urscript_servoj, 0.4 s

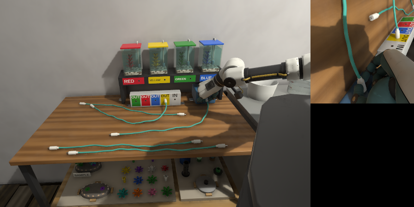R joints -17 50 90 36 -35 -45, 373 -571 31, 19 -60 -78, 78 57 -25, 0, tips 22 36 107, 18 57 108, 7 45 62, -10 43 55, -22 42 50. Torso joints 434. Base. Camera 159 251 466, 46 -75 -48, -86 -51 -4
servoj([-0.2940, 0.8683, 1.5624, 0.6301, -0.6045, -0.7811])
rq_move(254)
set_thumb([0.022, 0.036, 0.107])
set_index([0.018, 0.057, 0.108])
set_middle([0.007, 0.045, 0.062])
set_ring([-0.010, 0.043, 0.055])
set_little([-0.022, 0.042, 0.050])
set_torso([0.434])
set_base([0.000, 0.000, 0.0000])

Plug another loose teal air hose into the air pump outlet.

servoj([-0.2844, 0.9237, 1.5284, 0.8388, -0.5745, -1.0070])
rq_move(255)
set_thumb([0.021, 0.061, 0.088])
set_index([0.024, 0.034, 0.090])
set_middle([0.007, 0.045, 0.063])
set_little([-0.022, 0.042, 0.051])
set_base([0.000, 0.000, -0.0001])
